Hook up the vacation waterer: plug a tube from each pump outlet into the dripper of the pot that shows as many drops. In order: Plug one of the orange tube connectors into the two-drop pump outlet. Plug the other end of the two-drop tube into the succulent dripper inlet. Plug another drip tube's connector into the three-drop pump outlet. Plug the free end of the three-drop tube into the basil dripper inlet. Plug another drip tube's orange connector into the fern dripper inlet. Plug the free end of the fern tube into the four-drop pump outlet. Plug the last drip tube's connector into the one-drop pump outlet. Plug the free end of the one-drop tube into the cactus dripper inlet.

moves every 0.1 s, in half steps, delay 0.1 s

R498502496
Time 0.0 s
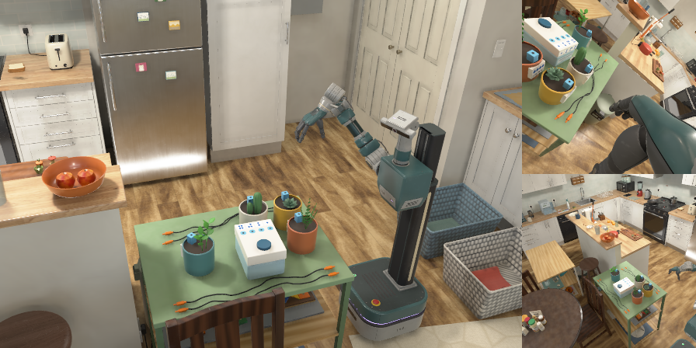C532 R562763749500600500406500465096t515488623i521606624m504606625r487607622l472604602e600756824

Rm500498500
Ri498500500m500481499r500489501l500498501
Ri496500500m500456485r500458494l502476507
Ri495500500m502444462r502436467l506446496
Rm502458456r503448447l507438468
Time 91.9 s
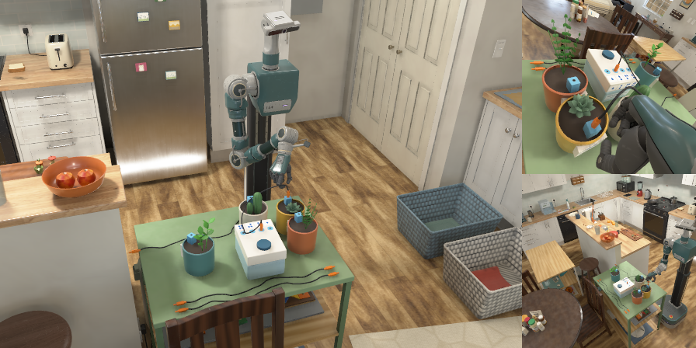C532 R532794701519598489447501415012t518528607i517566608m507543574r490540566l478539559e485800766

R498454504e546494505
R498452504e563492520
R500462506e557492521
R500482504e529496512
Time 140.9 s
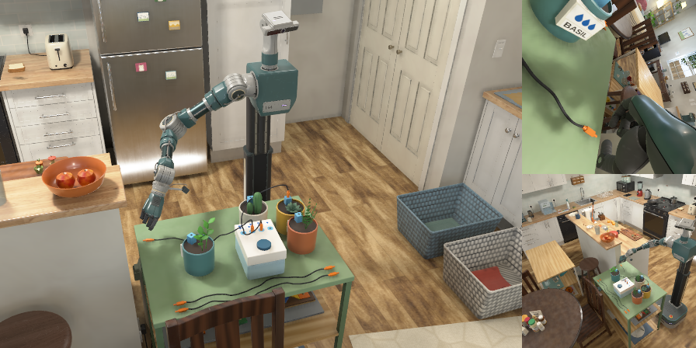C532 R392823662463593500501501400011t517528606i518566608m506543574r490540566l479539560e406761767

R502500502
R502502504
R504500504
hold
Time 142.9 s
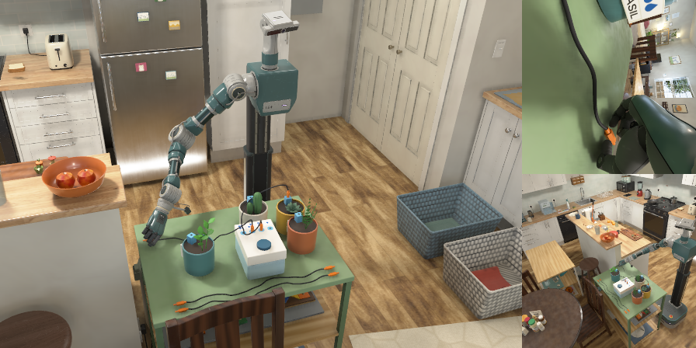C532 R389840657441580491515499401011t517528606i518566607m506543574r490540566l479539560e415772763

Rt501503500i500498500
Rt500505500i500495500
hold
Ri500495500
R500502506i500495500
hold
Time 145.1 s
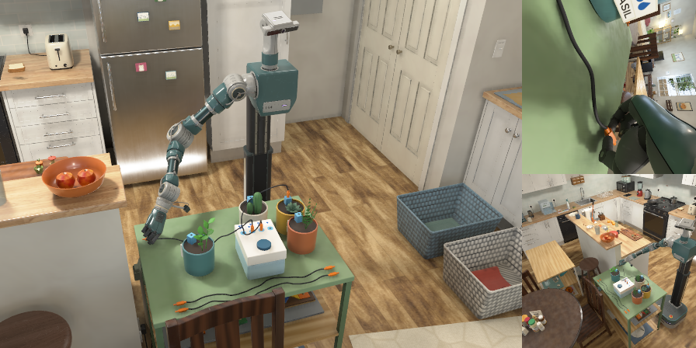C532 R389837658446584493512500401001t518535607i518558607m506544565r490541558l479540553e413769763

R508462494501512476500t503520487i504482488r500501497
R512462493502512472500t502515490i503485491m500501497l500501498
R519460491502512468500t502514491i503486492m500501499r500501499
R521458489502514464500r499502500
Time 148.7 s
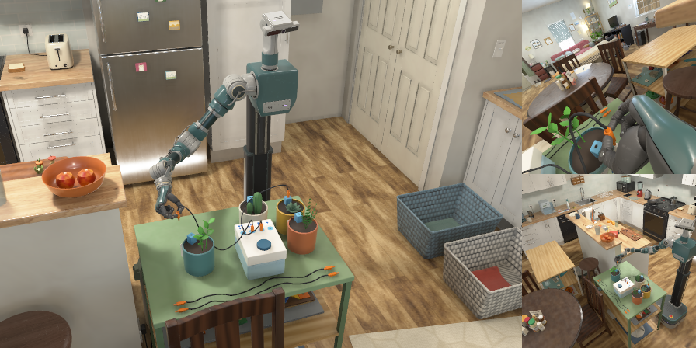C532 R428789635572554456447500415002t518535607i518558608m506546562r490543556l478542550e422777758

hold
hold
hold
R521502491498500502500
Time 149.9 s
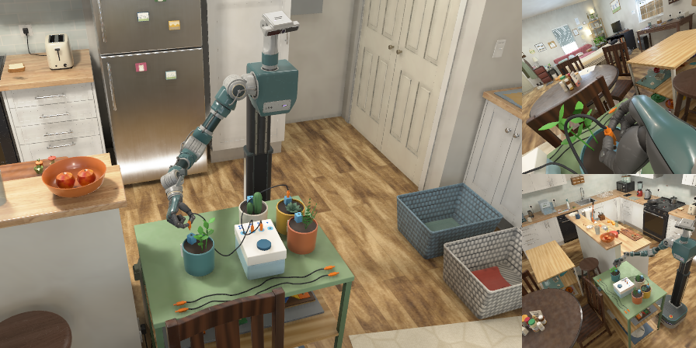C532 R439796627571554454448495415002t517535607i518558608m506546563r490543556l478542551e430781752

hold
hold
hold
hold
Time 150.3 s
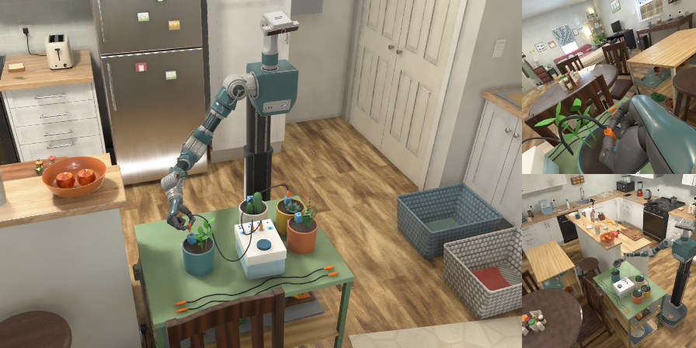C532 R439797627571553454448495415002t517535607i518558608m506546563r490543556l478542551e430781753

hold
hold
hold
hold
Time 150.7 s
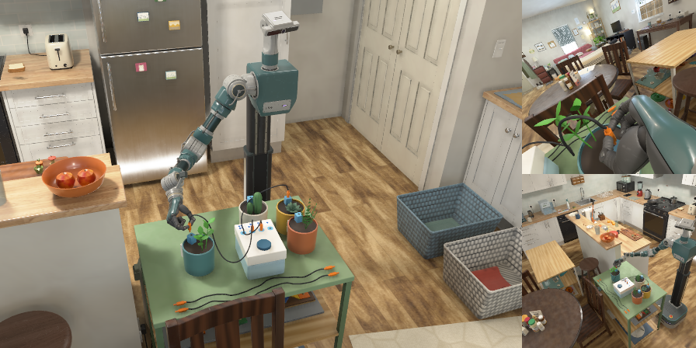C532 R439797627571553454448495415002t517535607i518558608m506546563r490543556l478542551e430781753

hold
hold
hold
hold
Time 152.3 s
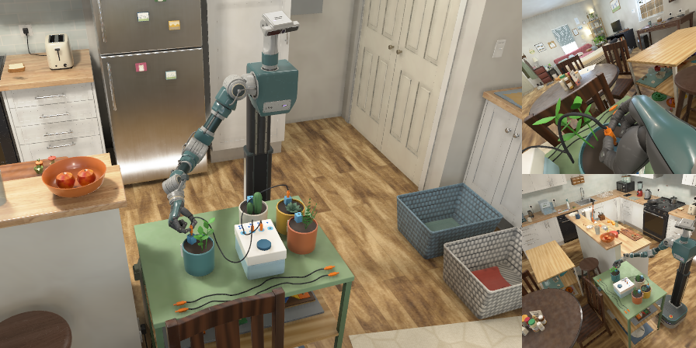C532 R441799626571553453448495415002t517535607i518558608m506546563r490543556l478542551e432782751

R500508504502500498500
R500512504t502517489i504484489
R502514504t502520487i504481487
Rt502523485i505479485
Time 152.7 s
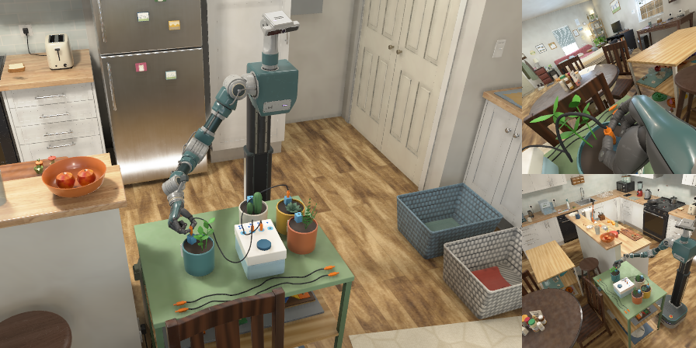C532 R440801626571552453448495415002t518535606i518558608m506546563r490543556l478542551e432782751

Rt503525482i506476482
Rt503527480i506474479
Rt503528479i506474478
hold
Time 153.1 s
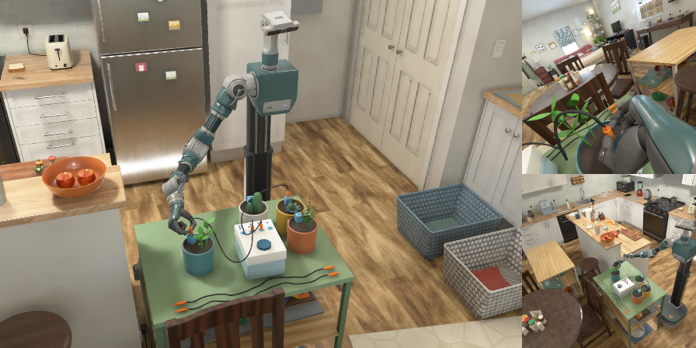C532 R440801626571552453448495415002t518535606i519558608m506546563r490543556l478542551e432782751

hold
hold
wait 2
R502502502t501516490i503484490
R502500502500500502500t500500499i500499500
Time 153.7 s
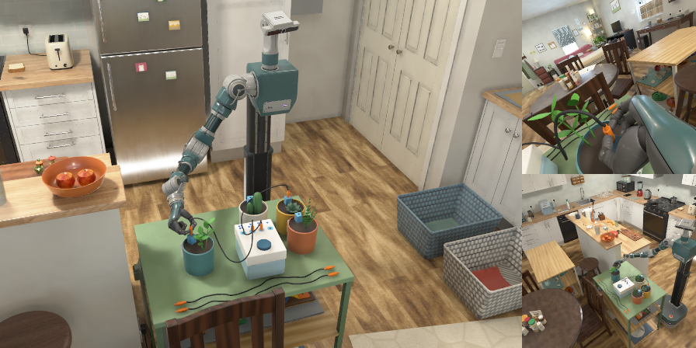C532 R440801626571552453448495415001t518536606i519558608m506546563r490543556l478542551e432782751

R502498502502500504500t500499500i500501500
R502498502505500510500t500498500i500502500
R504496502513502517500t500498500i500503500
R504492502517502523500t500497500i500503500
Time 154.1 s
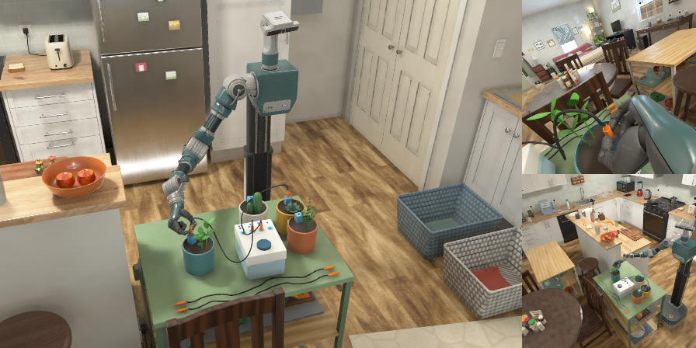C532 R440801626568558455448495415004t518534606i519560608m506546563r490543556l478542551e431781750

R504490504519502527500t500496500i500504500m500499504r500498503l501498502
R502490504519500527500t499497500m500499506r500499503l500499503
R502490502519500527500t499499500i499502499r500498507l501498506
R504490500519502527500m500500506r500500504l500500504
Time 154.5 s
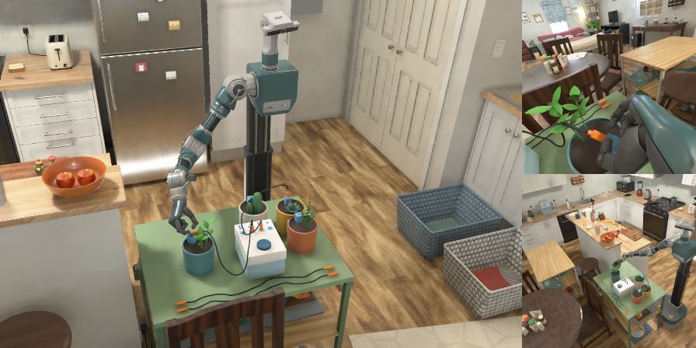C532 R440801626556574462448497415009t518530606i519563608m506545566r490542558l478540553e428778748

R504492502519502527500m500499505
R504490502519500527500m500499505r500500502l501500502
R504488502519500527500m500500502l501500502
R504488502519500527500i500499500m500500502r500500502
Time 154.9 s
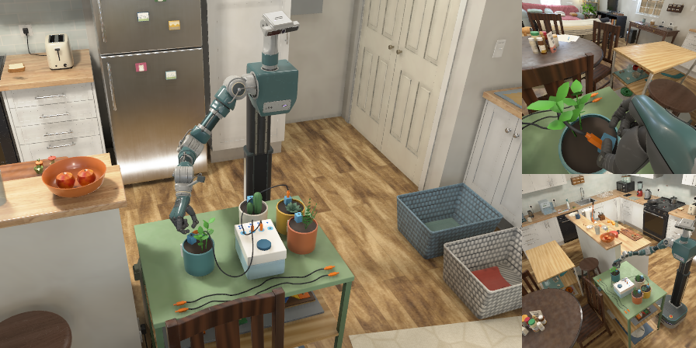C532 R440800626537589475447498415009t517530606i518564608m506543573r490541563l478540557e427773741

R504488500519500525500r500500502l500500501
R504490500519500523500
R502494502511500515500r500499501l500499501
R502496504504500506500r500499501
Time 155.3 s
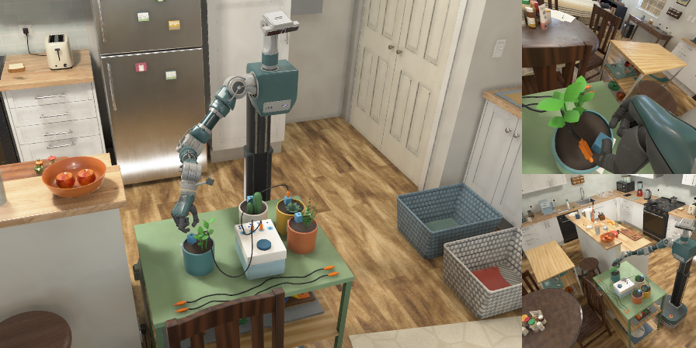C532 R439798626521597486447500415008t517530606i518564608m506543574r490541565l478540559e428769735

hold
hold
Rl501500500
hold
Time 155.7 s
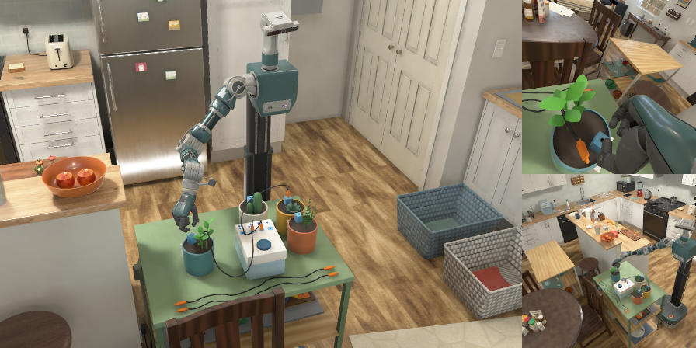C532 R439798627519598488447500415008t517530606i518564608m506543574r490540566l478539559e428769734

R502498502
hold
hold
hold
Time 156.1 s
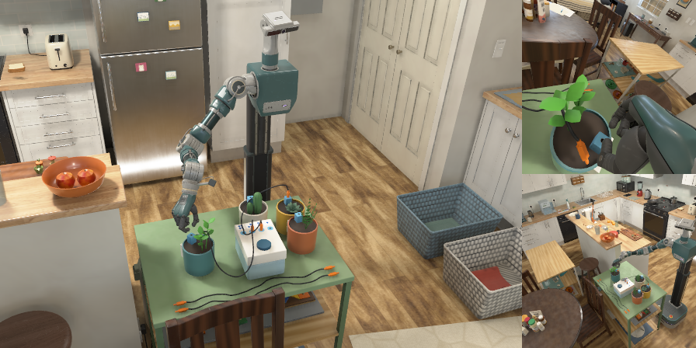C532 R439798627519597488447500415008t517530606i518564608m506543574r490540566l479539559e428769734

R506494508498510500500t500498500i500502500
R509488515494520502500t500497500i500503500
R513486521492528502500
R517486523492534502500
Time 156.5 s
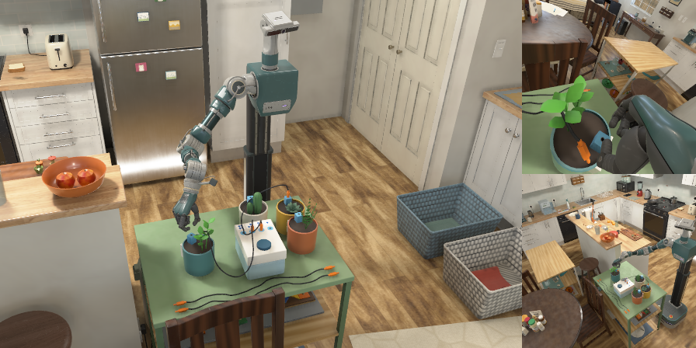C532 R440796628517597483439497421012t517528606i518566608m506544574r490540566l479539559e430771736

R521492521494536504500
R525498517494536504500
R527502516494534504500
R525504513494530504500
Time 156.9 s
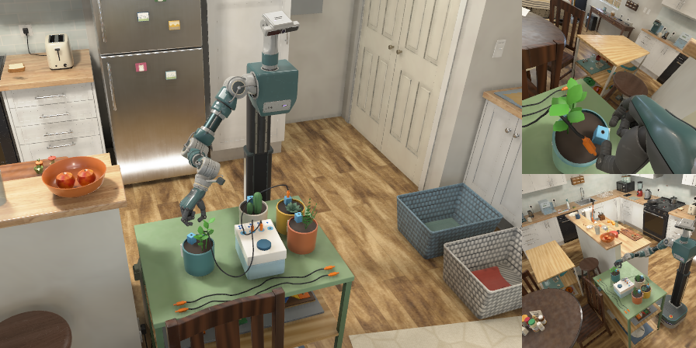C532 R444795631511596475422493438013t518527606i518567608m506544574r490540566l479539559e434775736

R521504511496524504500
R516504509496518504500
R508502506498510502500
R504500504
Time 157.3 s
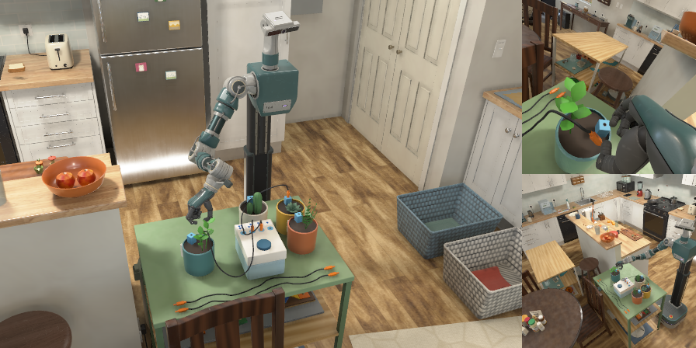C532 R448796633503595470412488454013t518527606i518567608m506544574r490540566l479539559e441778735

hold
hold
R504508494
R507518486502500502500
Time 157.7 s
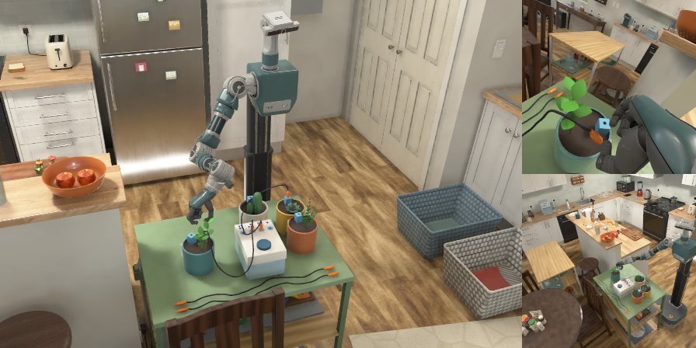C532 R448797632503595470411488455013t518527606i518567608m506544574r490540566l479539559e442778734

R507522484
R507522486502502502500e509494488
R504520492
R502518496500500500500
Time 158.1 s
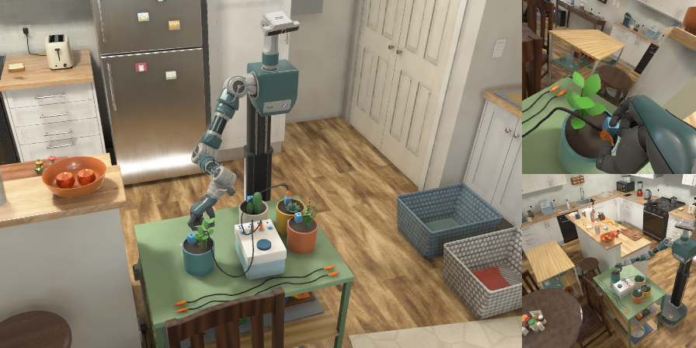C532 R449802629501596471411488456013t518527606i518567608m506544574r490540566l479539559e444778732

R502516498
R500512498
hold
R502500502
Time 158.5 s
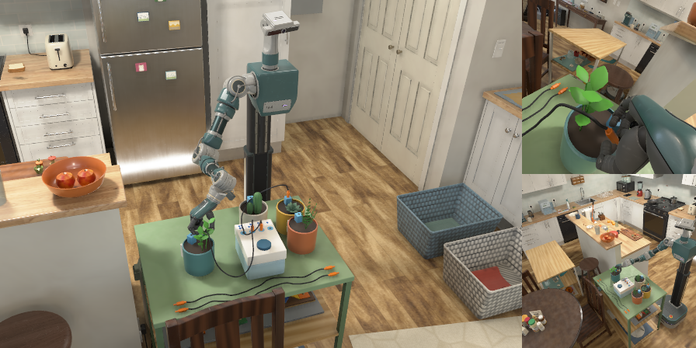C532 R449806628501596472411488456013t518527606i518567608m506544574r490540566l479539559e445778732

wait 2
Rt500503500i500497500
Rt500505500i500495500
hold
Ri501495500
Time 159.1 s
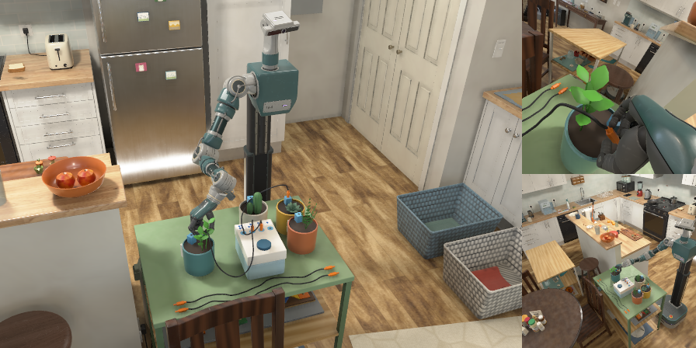C532 R449806628501596472411488456007t518531606i518563608m506544574r490540566l479539559e445778732

Ri501495500
Rt500501500i501495500
Rt500502500i500495500
Rt500503500i500495500
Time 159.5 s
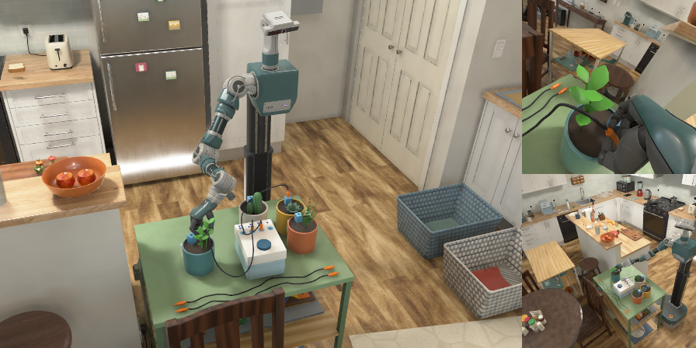C532 R449806628501596472411488456003t518533606i519558608m506544574r490540566l479539559e445778732

Rt500501499i500498499
Rt501504498i501496497m500500497r500500498l500500498
Rt501507496i502494495r500500497l501500497
Rm500500497
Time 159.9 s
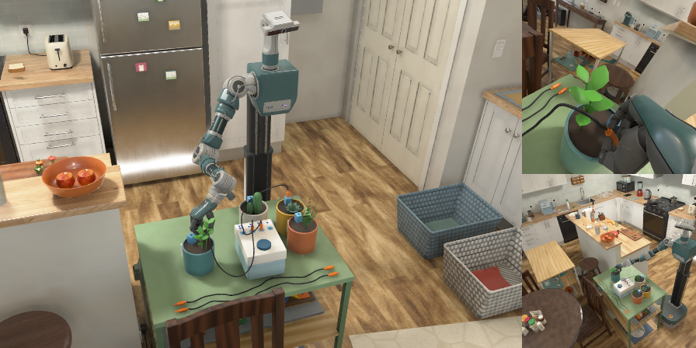C532 R449806628501596472411488456002t518533606i519557608m506544573r490540565l479539558e445778732

Rt500508496i501492496m500500497r500500497l501501497
Rt501507497m500500497r500500497
Rm500500497l500500498
Rm500500497r500500497l500500498
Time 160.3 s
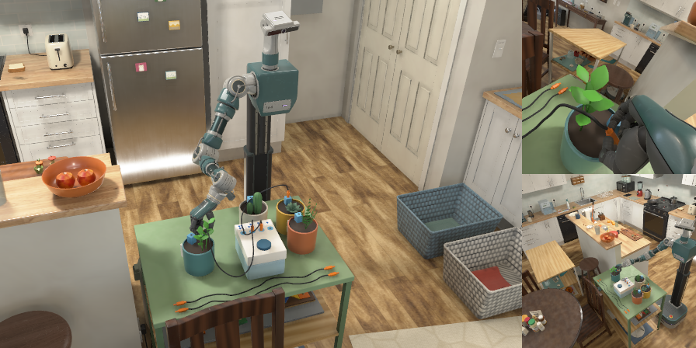C532 R449806628501596472411488456000t518535606i519556608m506544569r490540561l479540555e445778732

hold
Rm500500497r500501497l500501498
R500496504t501510495i502490494m500500497
R500484508498498498500t502519489i504482488m500501498l500501499
R497472512494496498500t504527481i506475480r500502499
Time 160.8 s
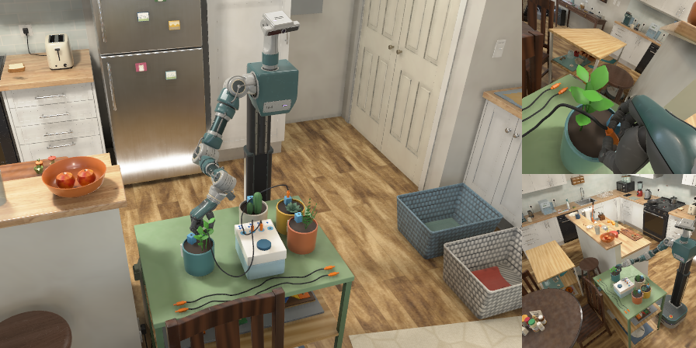C532 R449805628502596471411488455000t518535606i519556607m507544565r490541558l478540552e444778732

R491466514488494493500t504527481i506475479m500501499l500501499
R487466513483490489500t504528481i506474479r500501499
R485470513477486485500r500501499
R483476511475482483500t505526482m500500499
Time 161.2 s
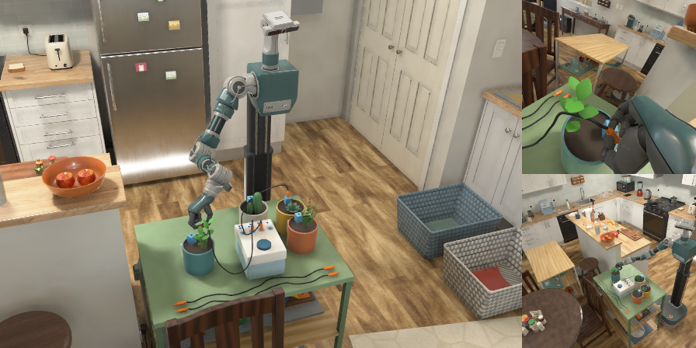C532 R448799630508593464413489452000t517537604i519556607m507545564r490543557l478541552e440779737

R483480509473482480500
R482482507473482478500i506473477
R482484505475482479500e461498548
R482486505475482479500e464494544
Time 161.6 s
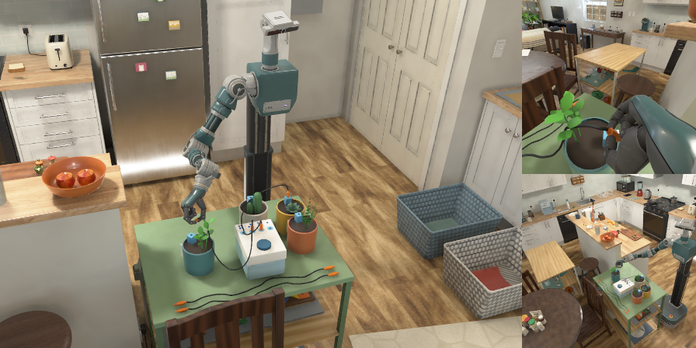C532 R444794631529580448419491441000t515537604i519556608m507545563r490543556l478542551e429780750

R484488505475482477500
R484490503475484475500
R486492499477484477500
R488494495479484479500
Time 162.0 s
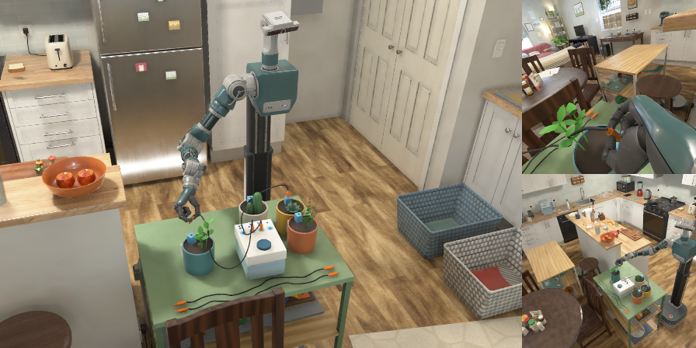C532 R441791631549563440426494433000t515538604i519556608m507545563r490543556l478542551e424779758

R492500492483488479500
R497506490485490481500
R501512488487490485500t508525483i507473476
R501518490491492489500
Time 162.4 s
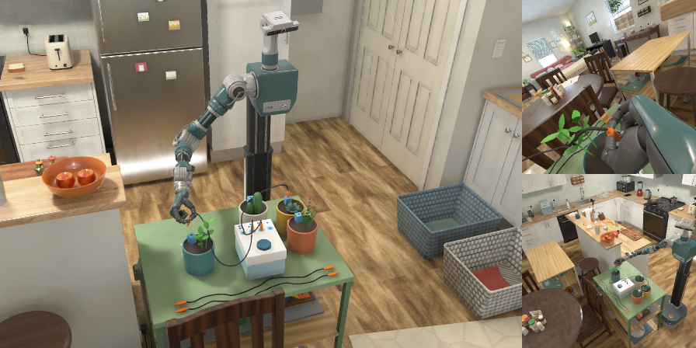C532 R440791629562549439432496427000t515538604i519556608m507545563r490543556l478542551e420776759

R498518496494496494500
R500516502
R504510504
hold
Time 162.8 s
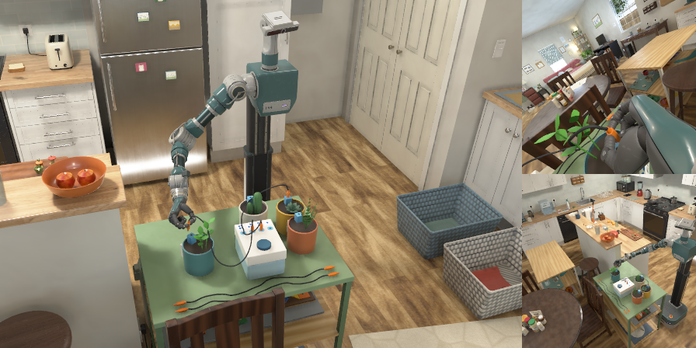C532 R440795627567543439434496425000t516537604i519556608m507545563r490543556l478542551e417772757

hold
hold
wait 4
R506496502505500486500
R508496502509500474500
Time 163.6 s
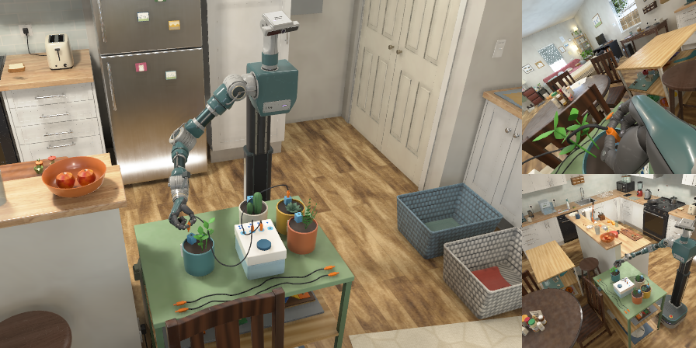C532 R440796627567543439434496425000t516537604i519556608m507545563r490543556l478542551e417772757

R506498502507500482500
R504502502t507525484
R506506502
R506504500
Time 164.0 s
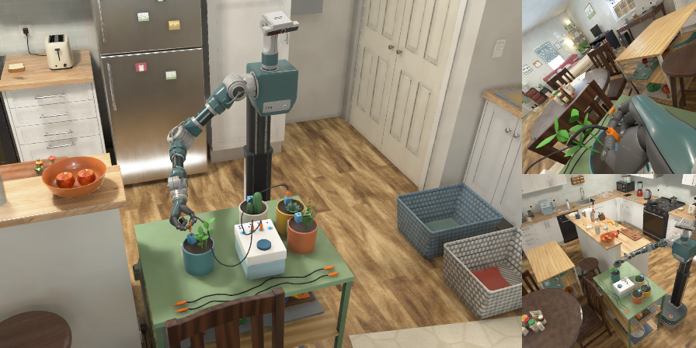C532 R441796626572537441434507425000t516537604i519556608m507545563r490543556l478542551e416770756

R506504498
R506504496
R506504496
R506502498
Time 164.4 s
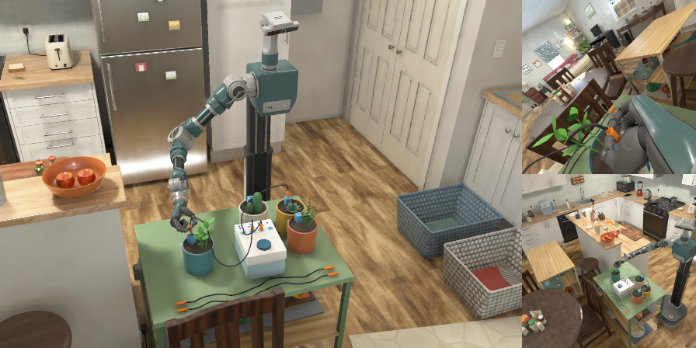C532 R441798625572537441435507425000t516537604i519556608m507545563r490543556l478542551e416770754

R506504502
R504506506498500502500
R502506506500500502500e494492498
R502508506502500498500e492490496
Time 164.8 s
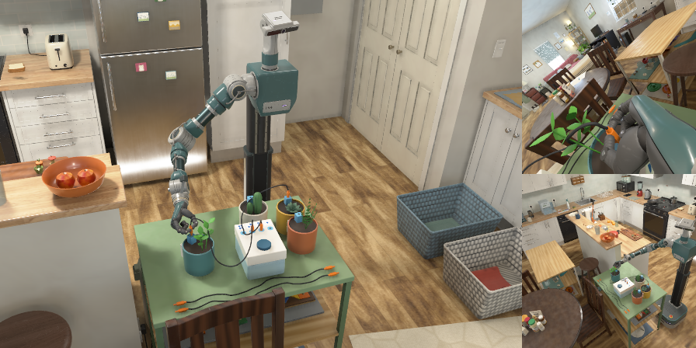C532 R442799625571537441434506425000t517537604i519556608m507545563r490543556l478542551e416770754

R502510504e494490496
R504514504e496494496
Rt506525485e498496498
hold
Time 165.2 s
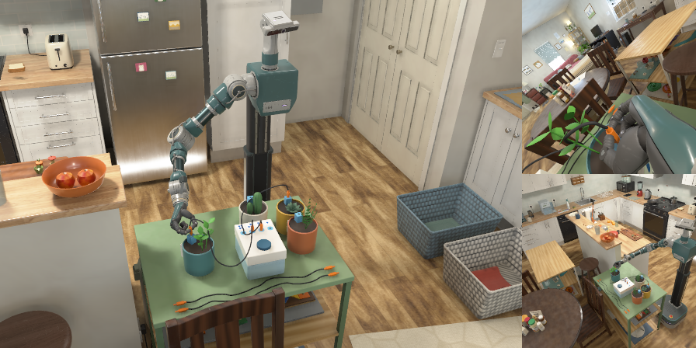C532 R441800625572537441434507425000t518537604i519556607m507545563r490543556l478542551e416769753

hold
hold
R508510508493500512500
R511512511485500523500
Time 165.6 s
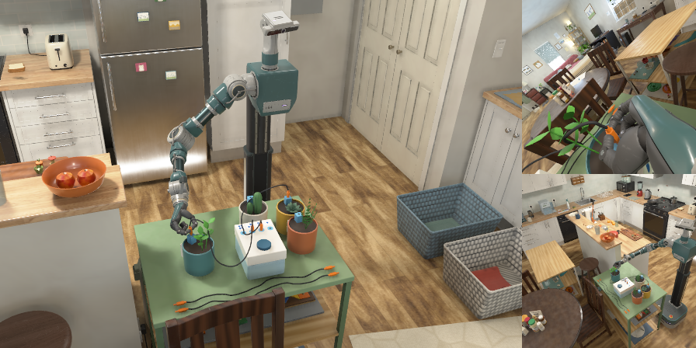C532 R441800625572537441434507425000t518537604i519556607m507545563r490543556l478542551e416769753

R511512511489500517500
hold
R504514504504500496500
R504516504506502492500
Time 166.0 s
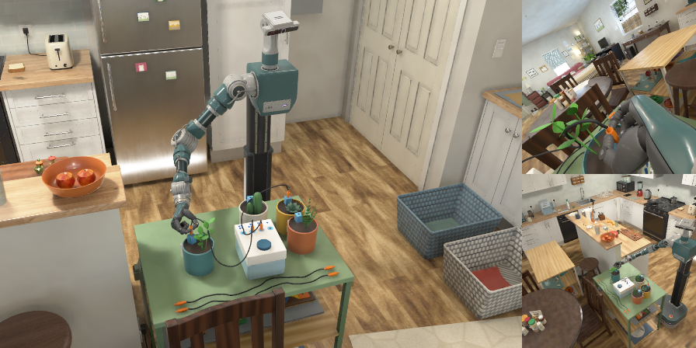C532 R442800625567539438434493425000t518537604i519556607m507545563r490543556l478542551e419773755

R504514504506502494500
hold
R504510506
hold
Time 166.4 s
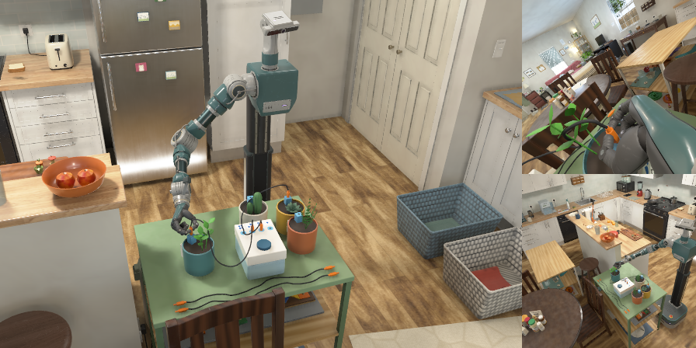C532 R442801625568539438434497425000t519537604i519556607m507545563r490543556l478542551e419773755

Rt504523487i507474477r499500499
R506508504t504519491i506477481m500501499l500501499
R506504504t503515494i505480485r500501498
R504502504500498500500t503512497i504484489m500501498r500501498l500501499
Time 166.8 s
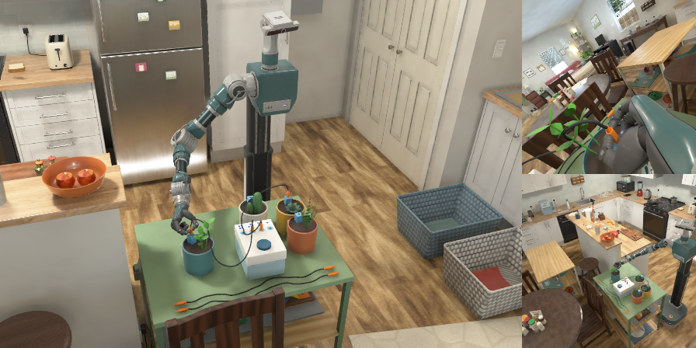C532 R442801625568539438434497425000t518536605i519556607m507545563r490543556l478542551e419773755

R504500502t502508498i503487492l500500499
R502500504500500500500t502507498i502490494
Rt501506497i502492495m500499501r500500501l501500500
R504500504i501493496
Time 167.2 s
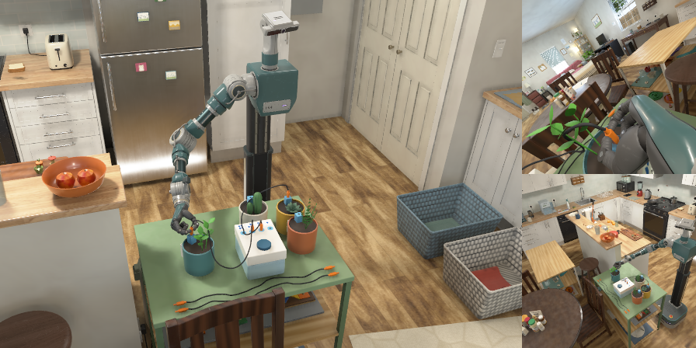C532 R441800625569538439434497425002t519534607i519555607m507546561r490544554l477542550e418772755

Rt500506498i501494497
Rt500506498m500500501l500499501
Ri501495498
Rt501505498
